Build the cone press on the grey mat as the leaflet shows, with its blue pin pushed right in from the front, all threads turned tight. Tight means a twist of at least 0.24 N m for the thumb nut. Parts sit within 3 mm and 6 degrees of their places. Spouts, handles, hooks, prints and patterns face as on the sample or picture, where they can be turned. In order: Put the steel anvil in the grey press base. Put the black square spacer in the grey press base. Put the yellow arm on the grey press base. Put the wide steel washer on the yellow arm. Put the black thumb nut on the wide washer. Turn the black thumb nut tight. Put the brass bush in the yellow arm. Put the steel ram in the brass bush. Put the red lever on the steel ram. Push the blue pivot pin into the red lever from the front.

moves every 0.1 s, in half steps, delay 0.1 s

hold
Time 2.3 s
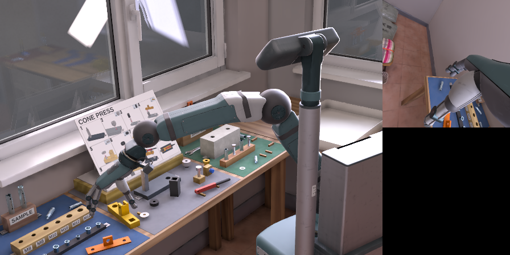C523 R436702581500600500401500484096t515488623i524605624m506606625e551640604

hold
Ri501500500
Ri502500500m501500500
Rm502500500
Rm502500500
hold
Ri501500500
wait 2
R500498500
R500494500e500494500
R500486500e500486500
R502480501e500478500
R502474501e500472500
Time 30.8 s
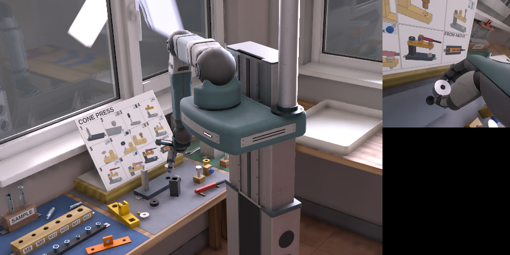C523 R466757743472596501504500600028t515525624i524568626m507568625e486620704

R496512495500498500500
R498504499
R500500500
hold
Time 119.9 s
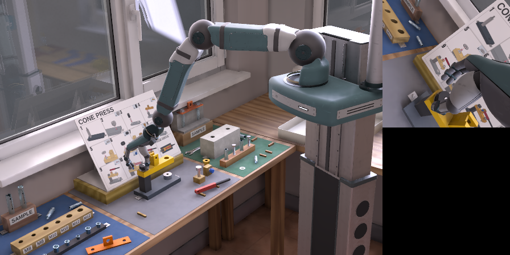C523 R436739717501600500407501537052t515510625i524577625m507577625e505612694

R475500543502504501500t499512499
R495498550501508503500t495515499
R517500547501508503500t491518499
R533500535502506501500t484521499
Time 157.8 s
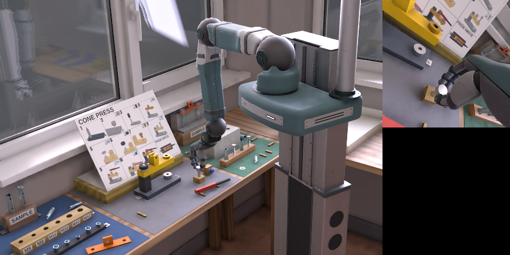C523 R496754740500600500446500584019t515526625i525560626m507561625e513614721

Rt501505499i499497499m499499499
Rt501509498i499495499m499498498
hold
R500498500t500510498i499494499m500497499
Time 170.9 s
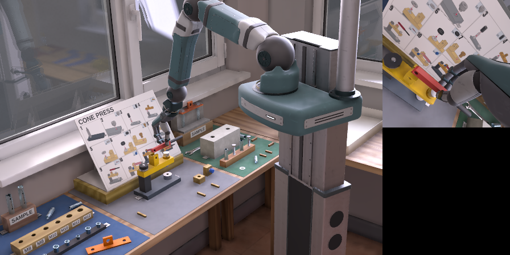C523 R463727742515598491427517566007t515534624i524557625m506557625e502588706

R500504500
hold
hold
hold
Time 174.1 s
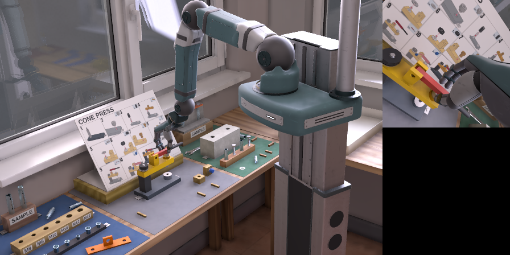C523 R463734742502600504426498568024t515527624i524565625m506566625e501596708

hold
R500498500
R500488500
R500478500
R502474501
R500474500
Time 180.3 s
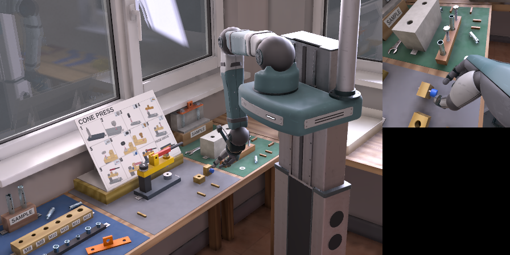C523 R515760749432571516561543566017t515524624i516570625m506543574e531625729

R479520504498492496500
R484518504
R489512503500498500500
R495506501
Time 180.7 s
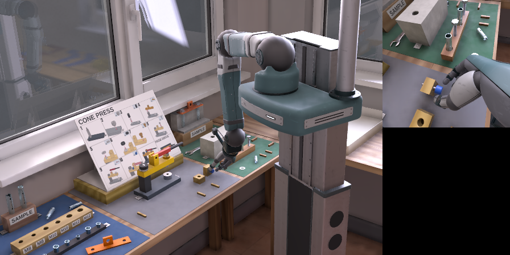C523 R512764750432573512559543568017t515524624i516570625m506543574e529627728

hold
hold
Rt500505500i500497500
hold
hold
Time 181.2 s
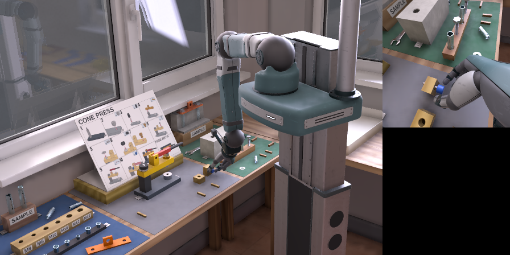C523 R511764750432572512559544568016t515525624i516569625m506543574e529628728

Rt500504500i500497500
Rt499504500i499497500
Ri499497500
Rt500504500i500496500
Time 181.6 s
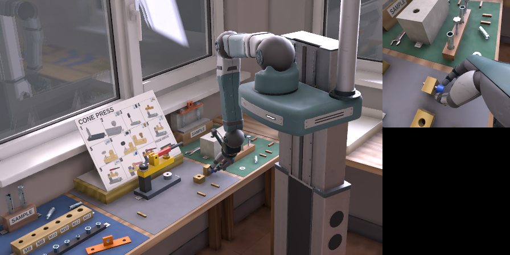C523 R511764750432572512559543568009t515530624i516566625m506543574e529628728

Rt500504500i500496500
Rt500499500i500496500
Rt500501500i500499500
Rt501505499i501497499
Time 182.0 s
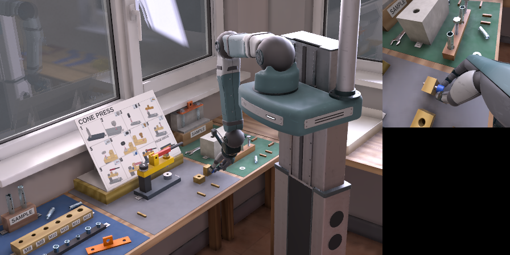C523 R511764750432572512559543568006t515532625i515562625m506543574e529628728

Rt501510497i501494498m500500497
R501500498t501512496i501491497
R509500492m500500497
R519502483500502500500i501491497m500500497
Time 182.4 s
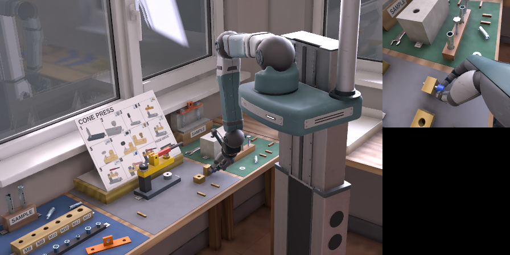C523 R511764750432572512559543568003t515534624i515562625m506543572e529628728

R529502473500506500500m500500497
R534496469500506500500m500500497
R533476470500506500500m500500497
R526450478500506500500
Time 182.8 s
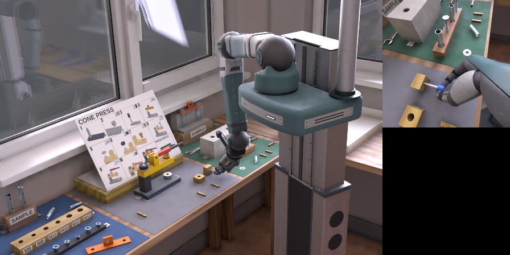C523 R517764745433573514561543567003t515535624i515562625m506544569e532628729

R511422485t501509498i502490497m500500497
R493404492499500502500
R463412484495498504500m500500497
R433430471492496509500
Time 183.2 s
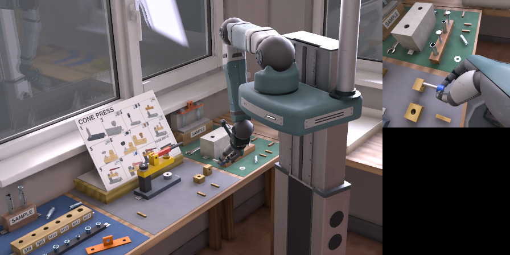C523 R519746741432572515562544565003t515535624i516562625m506544565e531609729

R412454464490496510500
R403474461489494512500m500501499
R397486458487494511500
R398492456487496511500
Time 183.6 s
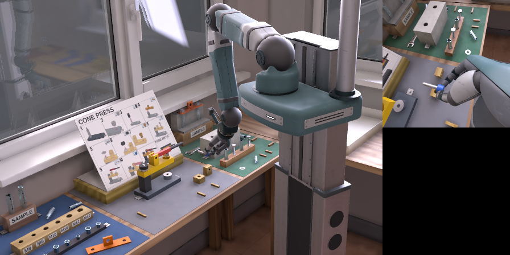C523 R501737733426567507556554563003t515535624i516562625m506544563e515600720

R398496453487498511500
R399496454486498508500
R405496457487498506500
R413496462488498505500
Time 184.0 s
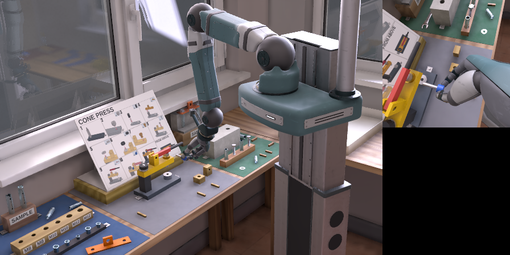C523 R479736724422562499551564558003t515535624i516562625m506545563e500598708

R438498472491500504500
R463498481
R481498489497500501500
R491498495
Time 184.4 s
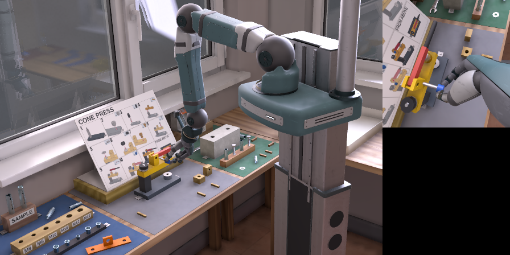C523 R467735718420560496549568554003t515535624i516562625m506545563e495597703

hold
hold
R500500500
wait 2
R499498502497502498500
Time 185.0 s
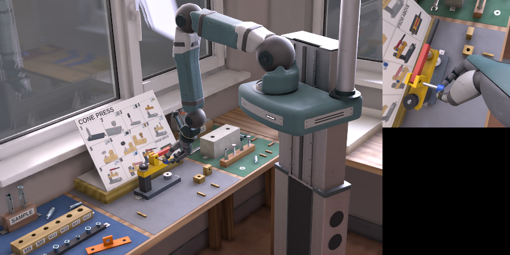C523 R467735718420560495549569554003t515535624i516562625m506545563e495597702

R495496504496502495500
R495496504
R495498504498500499500
R492500507
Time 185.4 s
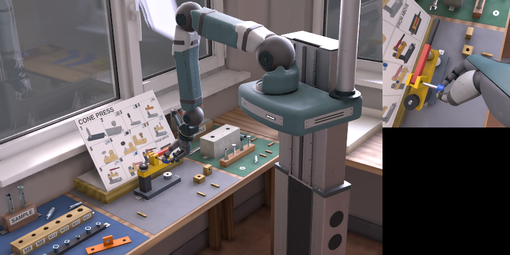C523 R466735719422562495551569552003t515535624i516562625m506545563e495596702

R491500508
R493500505
R495500504
R498500503500500500500
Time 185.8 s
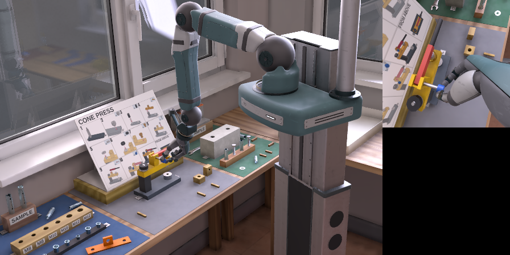C523 R464735720422562495551569552003t515535624i516562625m506545563e495596702

R499500502
hold
hold
R486500513
R474500522
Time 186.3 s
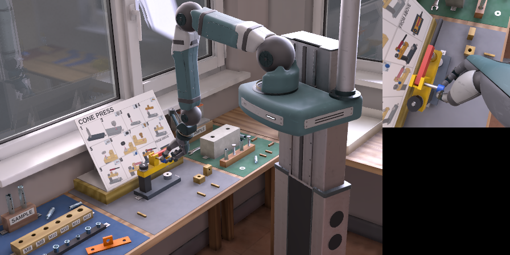C523 R464735720422562495551569552003t515535624i516562625m506545563e495596702

R468500528
R468500528
R480500519
R491500508
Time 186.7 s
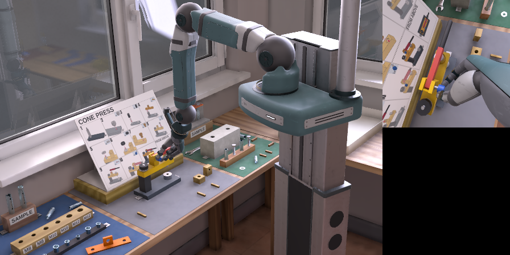C523 R459735725422562495551569551003t514535624i516562625m506545563e495596702

Rt503509497i501490497
hold
hold
R499500502500502500500t502505499i501495499
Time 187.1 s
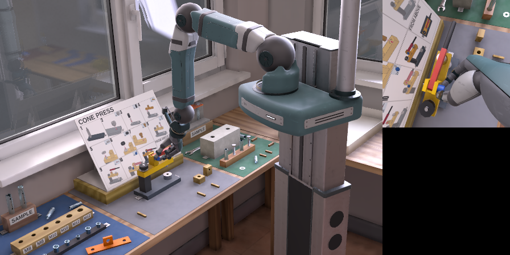C523 R458735726422562495551569552003t515535624i515562625m506545563e495597702

Rt500500501i501500500
Rt500498500i500502500
Rt500496500i500504500
Rt501488499i500511500m500500502
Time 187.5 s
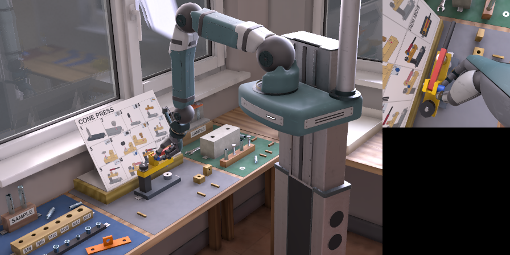C523 R458735726422562495551569551006t514533625i516564625m506545563e495597702

R500500500500500500500t501479500i500518500m500499506
Rt500483500i499514500
Rt500490500m500500506
Rm500500506
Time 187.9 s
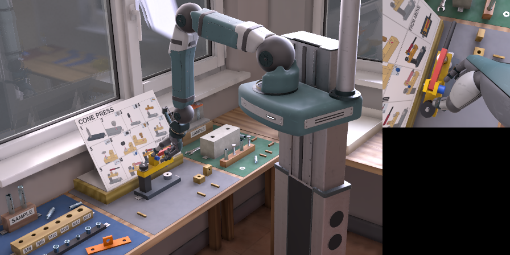C523 R458735726422562495551569551033t515514624i515580625m506544568e495597702

hold
Rm500500503
hold
hold
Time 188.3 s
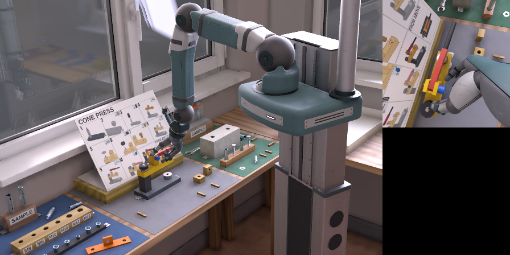C523 R458735726422562495551569551035t515512624i515581625m506544574e495597702

hold
R505496499
R515492495500502500500
R521484496
R521474496503498499500
R516470500506490497500
